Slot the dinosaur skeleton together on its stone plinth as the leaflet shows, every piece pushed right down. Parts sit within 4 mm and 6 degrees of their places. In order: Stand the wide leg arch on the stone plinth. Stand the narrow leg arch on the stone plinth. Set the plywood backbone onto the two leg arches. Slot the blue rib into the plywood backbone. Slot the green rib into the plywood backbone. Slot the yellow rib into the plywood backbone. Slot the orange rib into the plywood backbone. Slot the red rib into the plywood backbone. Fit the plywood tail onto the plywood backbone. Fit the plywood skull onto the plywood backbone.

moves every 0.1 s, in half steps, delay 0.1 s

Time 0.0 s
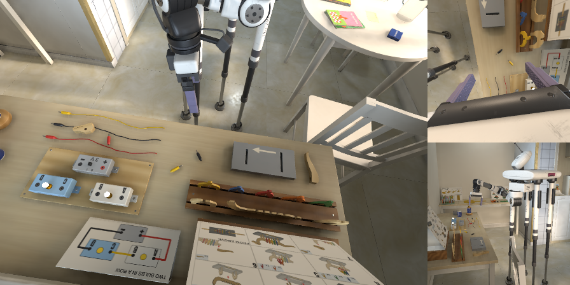C561 R495602342514598487501487401110e451575426

hold
B501502500
B503507500
B506514500
B508522500
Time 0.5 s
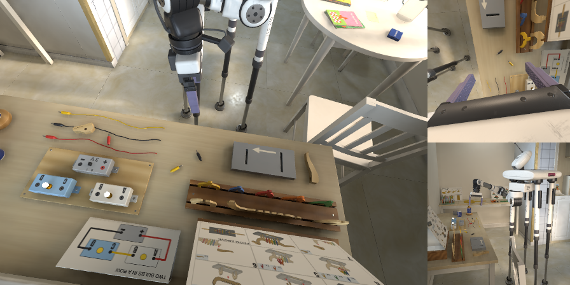C561 R498602342514598487501487401110e454575426

B511528500
B513533500
B515537500
B515540500
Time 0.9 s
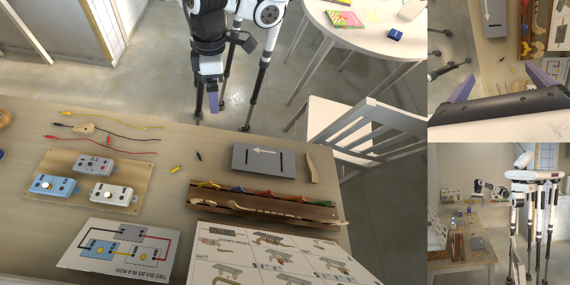C561 R513602342514598487501487401110e469575426

B516541500
B516541500
B516539499
B514536499
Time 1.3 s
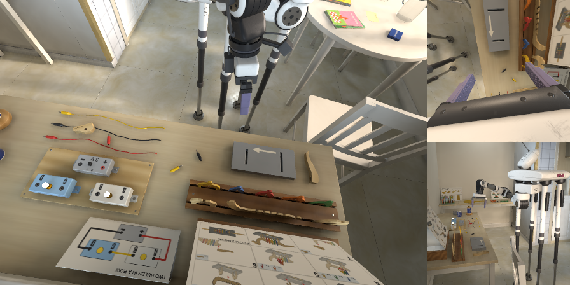C561 R531602342514598487501487401110e487575426

B513532500
B510527500
B508521500
B506514500
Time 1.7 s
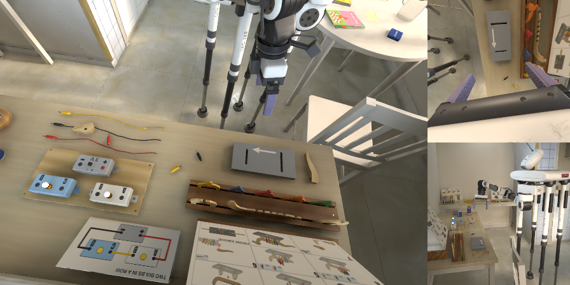C561 R544602343514598487501487401110e500575427

B503507500
hold
hold
hold
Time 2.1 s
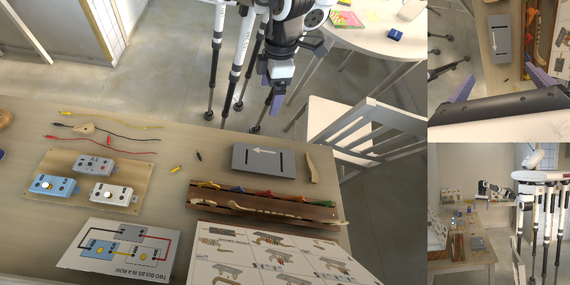C561 R546602343514598487501487401110e502575427

hold
hold
R500506500e500506500
R500520500e500520500
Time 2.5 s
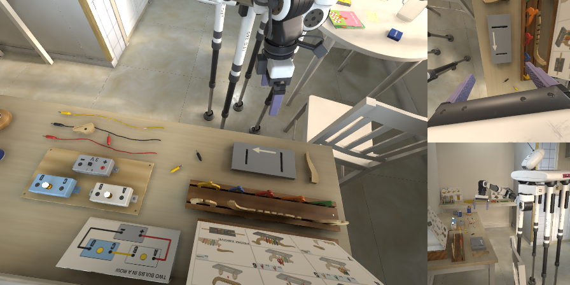C561 R546602343514598487501487401110e502575427

R500538500e500536500
R500550500e499546502
R500552500e499550502
R500548500e500548500
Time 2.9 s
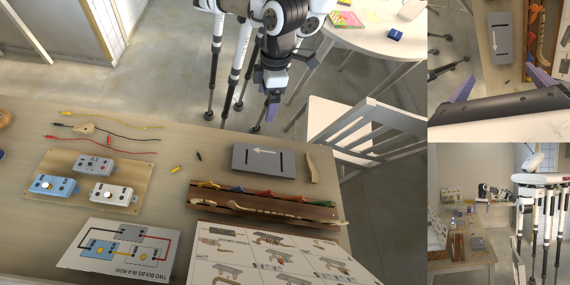C561 R546611343514598487501487401110e502582427

R500546500e500546500
R500540500e500542500
R500528500e501534498
R500512500
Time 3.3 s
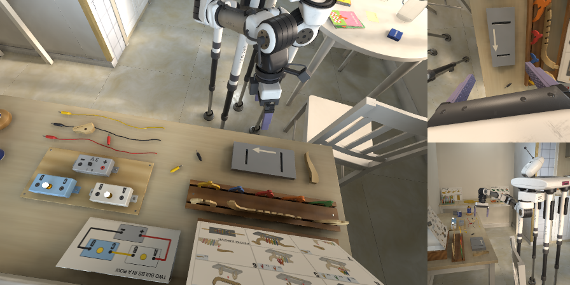C561 R546620343514598487501487401110e502593427

hold
hold
hold
hold
R496502494502490501460
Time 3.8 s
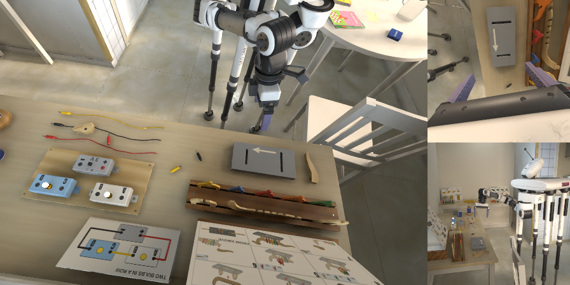C561 R546621343514598487501487401110e502594427

R492504488504482502460
R489506484506476502460
R487506484506472501460e505486478
R485506480506466501460e509472475
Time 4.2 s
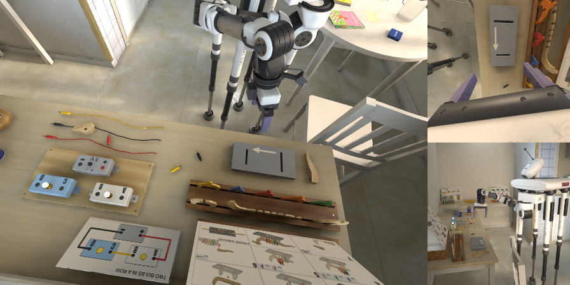C561 R544621340514599492514490402087e502593422

R482506477507464503460e511462474
R481508474507462503500e513462471
R481508474507462503500e513474466
R482506477507462503500e514470467
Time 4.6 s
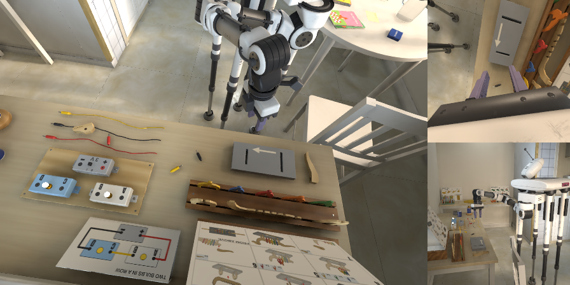C561 R540623335514599502540496409040e505586416

R482506477507462503500e515474465
R480506476507462503500e513488460
R481508474507460503500e512498457
R481508474507460503500e517484461
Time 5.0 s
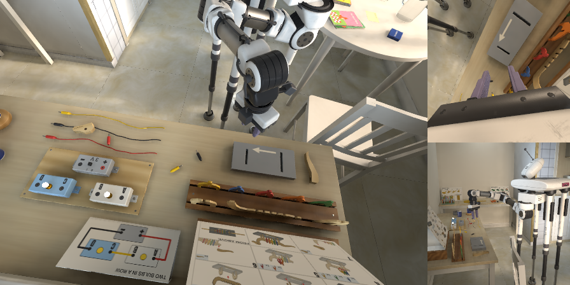C561 R536624330511599511565502424040e508583408

R480506476507462503500e520476463
R480504476507462503500e519488462
R480506476507462503500e516502459
R481506474508462501500e516504459
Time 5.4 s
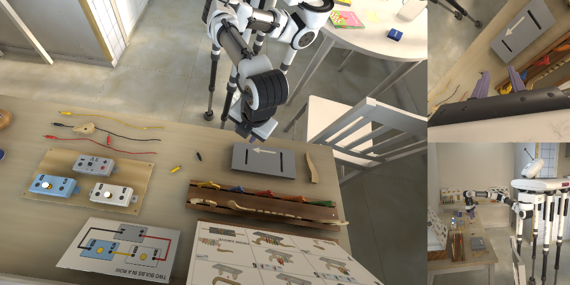C561 R533625325506598518582506442040e511580402

R481506474507462503500e520488463
R478506475509462504500e526476465
R478506475507462503500
R479506473507462503500
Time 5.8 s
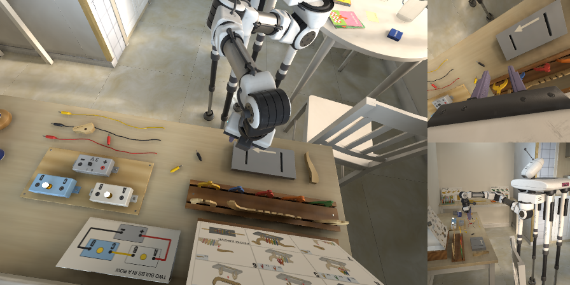C561 R528627319497597526595510471040e516578392

R479506473507460503500
R479506473507460503500
R479506473507462503500
R479506473507462503500e519500471
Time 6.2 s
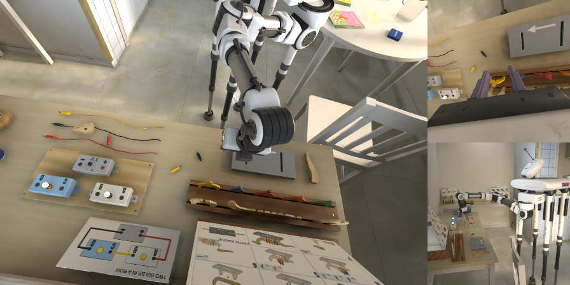C561 R523628314488595529599512500040e520580385

R480506472509462504500e523496473
R480506472507462503500
R479506473507460503500
R477508473507460503500
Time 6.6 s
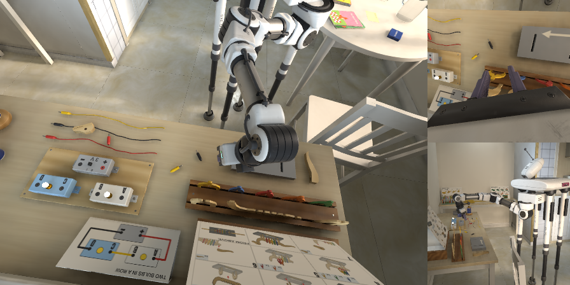C561 R519629308478593530595513528040e524581379

R478508471507462503500
R478510471507462503500
R480508472507462503500
R480508472509462504500
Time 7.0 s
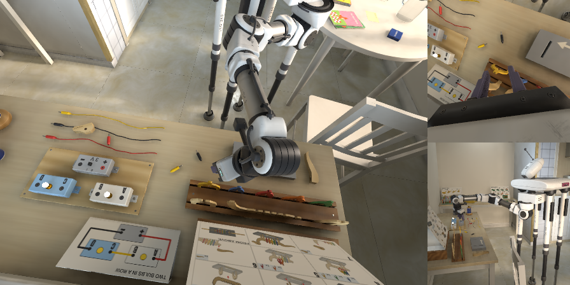C561 R515631302470591528585512552040e526582376

R480510470509460504500e515500485
R479512469507460503500
R478512471507462503500
R478514471508462501500
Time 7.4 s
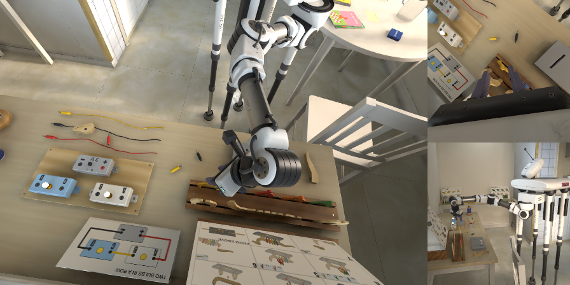C561 R510633296461589524566510574040e529583372

R480516470508462501500
R480516470507462503500
R480516470507460503500
R480518470507460503500
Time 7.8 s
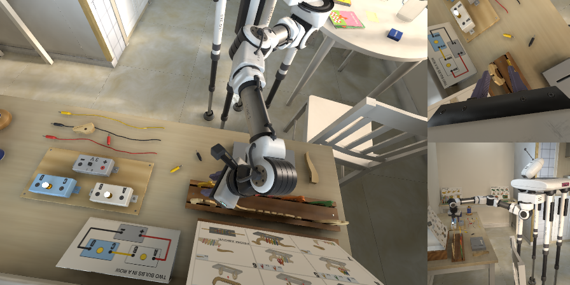C561 R506637290454587517543505590040e531585370

R482518470507464503500
R486516477506472502500
R490510483504480502500
R495504491
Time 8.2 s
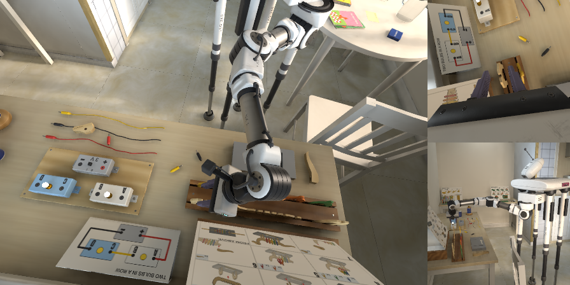C561 R502640284449586509518500598040e531588368

hold
hold
R501520503500498500500
R500540504
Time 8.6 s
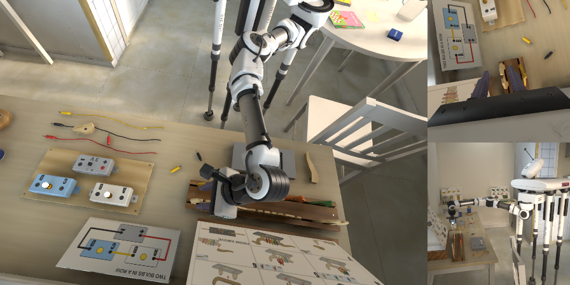C561 R502641283449586507514500599040e531588368

R502556505503498499500
R502560505
R502554505
R500542504
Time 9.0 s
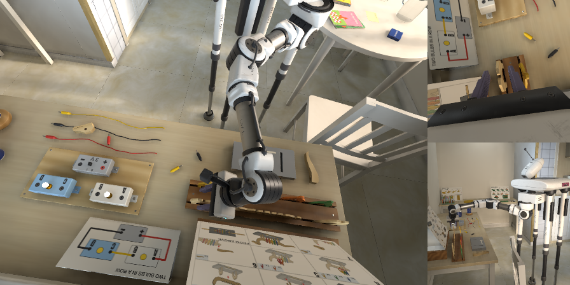C561 R502653284449586508513499599040e529595369

R501522503
R502508501500498500500
hold
hold
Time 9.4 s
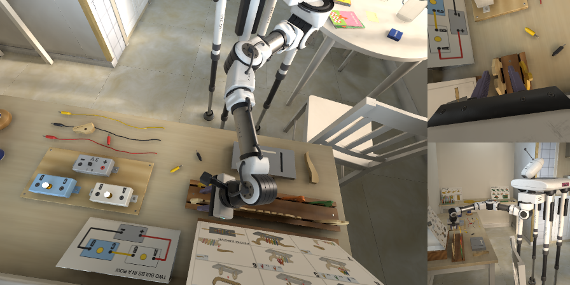C561 R502657284449586507512499599040e528596369

R500500500500500500460
hold
hold
hold
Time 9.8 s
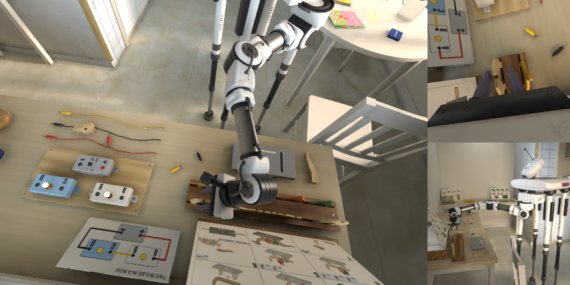C561 R502657284449586507512499599020e528596369

hold
hold
R499496497
R499476497e502482501
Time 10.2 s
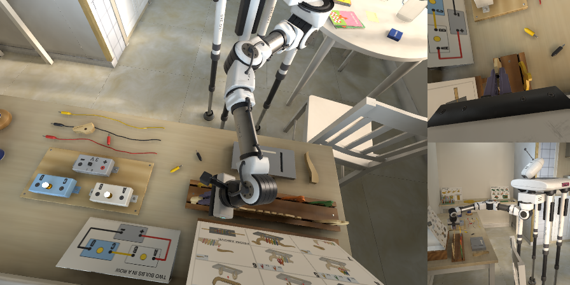C561 R502657284449586508512498599005e528596369

R499448497e503468503
R500420496497492501500e500456509
R500400496500486500500e501446518
R497390497500480500500
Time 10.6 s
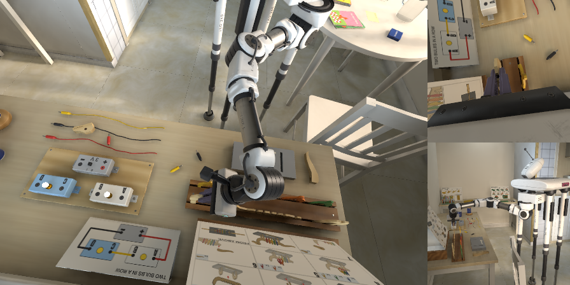C561 R502642284448586505507499600005e529588371

R499390497500476500500
R508398501500470500500
R524410506500468500500
R547446523500466500500
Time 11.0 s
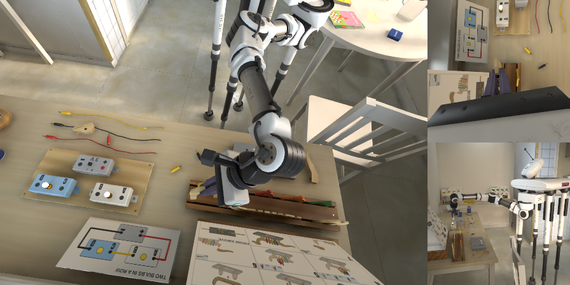C561 R504620284449586494486499599005e527577377

R570482535501464498500e463488556
R582500542501462498500
R586504542501462498500
R587504545501462498500e468508543
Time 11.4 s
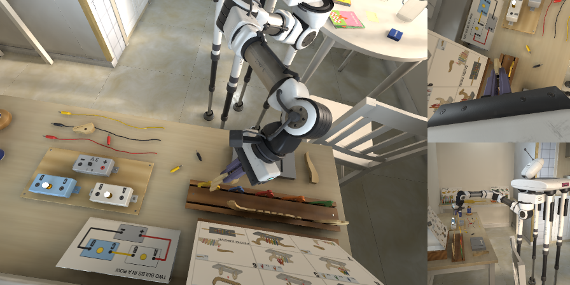C561 R520617292452585479459499591005e519575389

R589506545501462498500e470524535
R589506545501462498500
R589506545501462498500
R589504545501462498500
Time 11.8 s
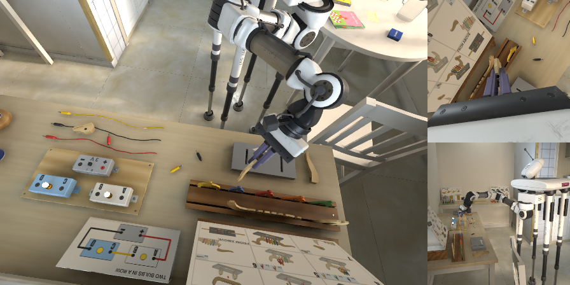C561 R539618302460585467436500576005e514578397

R590506544501462498500e489502521
R590508544501462498500e490502518
R587512545501462498500e493508512
R582526542501462498500e492516509
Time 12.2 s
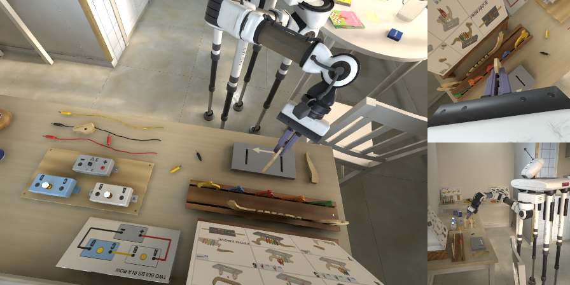C561 R557619312471585457417500556005e512579400

R579540539501462498500
R572556536501462498500
R566572533501462498500
R561582531501462498500
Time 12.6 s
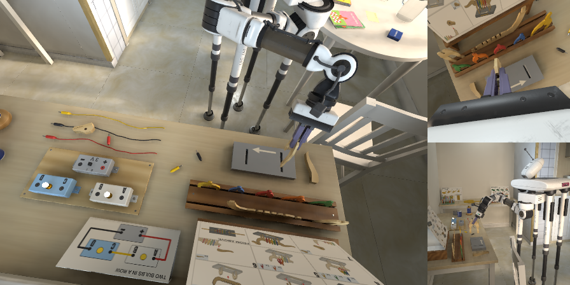C561 R573630319484586451405500531005e509586401

R555584528500466500500e487546501
R536570518498478499500e494538498
R518552510501488498500e496526500
R505528504501496498500
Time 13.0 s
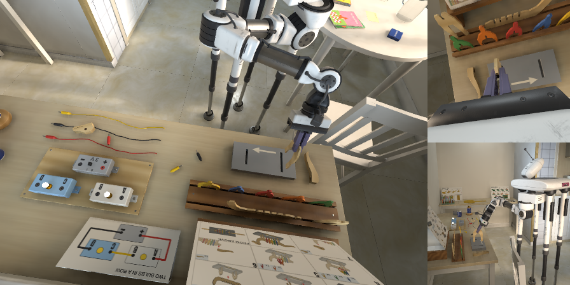C561 R581645323494586449401501513005e508594401

hold
R500500500
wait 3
R498498499
hold
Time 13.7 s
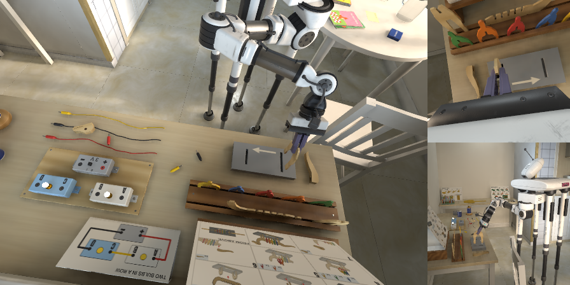C561 R581646324494586449401501513005e508595401

hold
hold
R497514501
R495528502501502503500
R496530500
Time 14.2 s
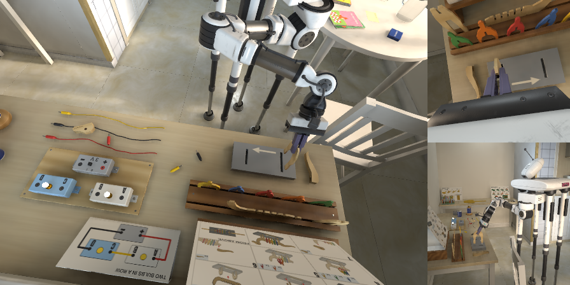C561 R580648324494586449401501513005e508596401

R498524499
R499518502
R499514502
R500508500
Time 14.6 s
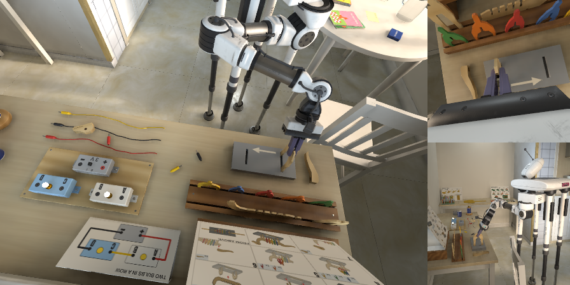C561 R580653324493586449401500514005e507598400

hold
hold
hold
R500506500
R500514500
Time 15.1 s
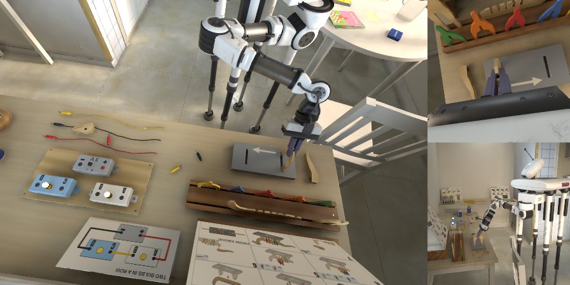C561 R580654324493586449401500514005e507598400

R500516500
R500514500
hold
hold
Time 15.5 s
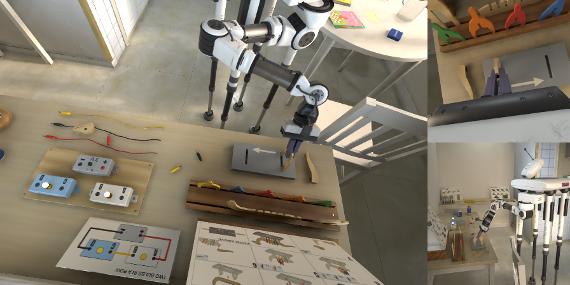C561 R580656324493586449401500514005e507600400

R500504500
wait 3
R500502500500500500515
hold
hold
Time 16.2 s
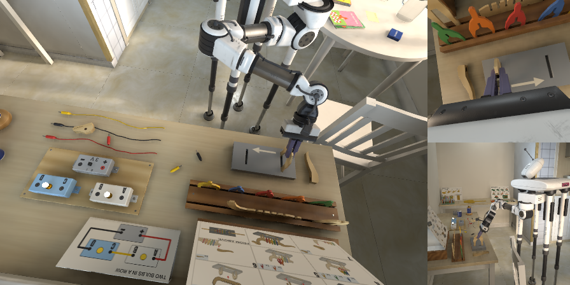C561 R580656324493585448401500514006e507600400

hold
hold
hold
R500496500
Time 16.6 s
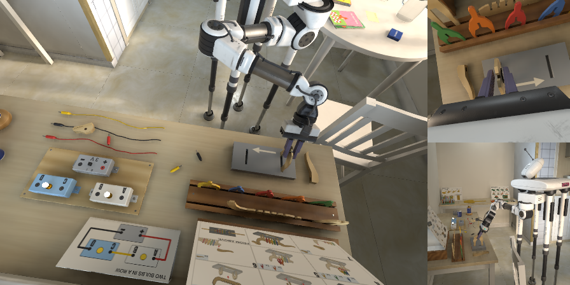C561 R580657324493585449401500514020e507600400

R500474500
R499450497501502498500
R506436487503510499500
R511436474503520499520
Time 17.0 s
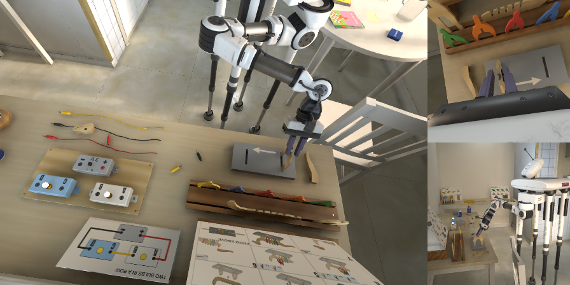C561 R580648323492586449401500517020e508595399

R519458462503530499500
R520484454502536496500e544474428
R522498450502538496500
R522500450503540497500
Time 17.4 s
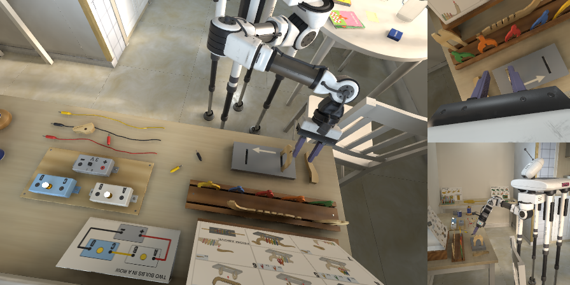C561 R584642314481587454409502540040e517590385

R523500453503540497500
R523502453502540496500
R523502453502538496500
R524500454502538496500
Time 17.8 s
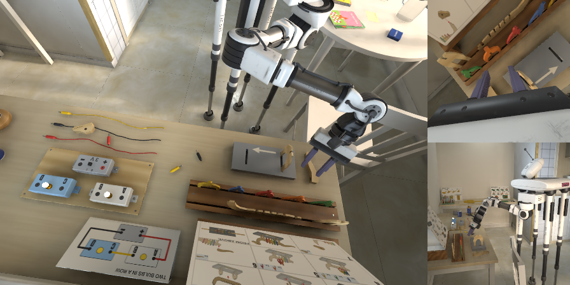C561 R589643304471589463424503565040e528590371

R524500454503540497500e557496449
R523500453503540497500
R523500453501538498500
R524502456501538498500
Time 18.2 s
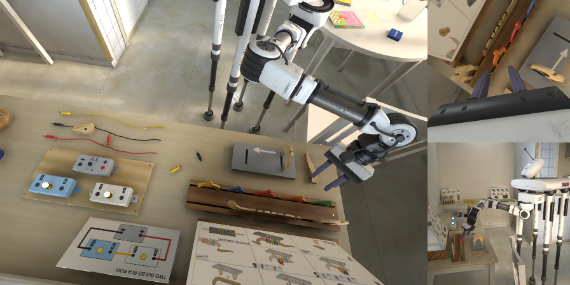C561 R594643294464590475446502584040e541590360

R524500456502538496500e565498461
R524500454502540496500e572480466
R524498454502540496500e573484468
R524498454502538496500
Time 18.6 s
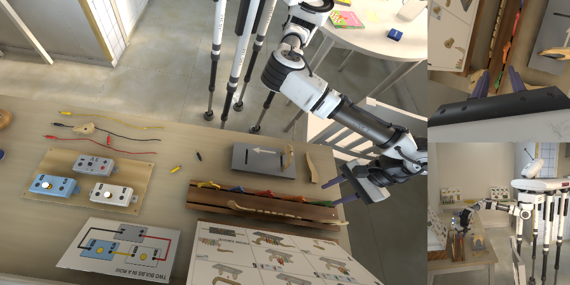C561 R598643285461591486470501595040e552589354

R524500454502538496500
R526502455501538498500
R525506457501538498500
R524516460502534496500
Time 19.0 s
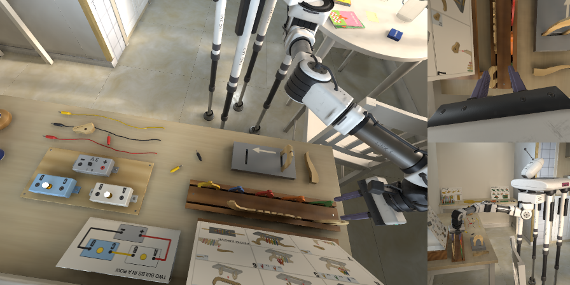C561 R604643275461592499498500600040e569591347

R515538471501524498500
R507554483500512500500
R502558494
R501548498e498516499
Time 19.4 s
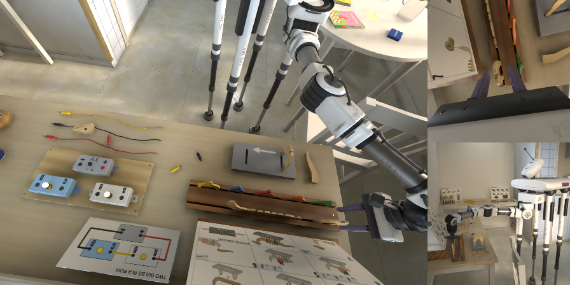C561 R607653270463593507513498599040e582599344

R498528499e496508500
Re498504499
hold
hold
